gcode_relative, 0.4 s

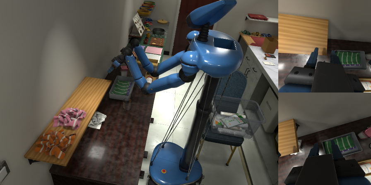R 679 -101 405, 60 0 -80, 0 -100 -1, 43. L 679 100 405, 60 0 -80, 0 -100 0, 43. Base. Camera 109 1500 1247, 18 -80 -57, -96 -27 7

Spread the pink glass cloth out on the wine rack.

M100 (base) -6.7 87.5 1.0
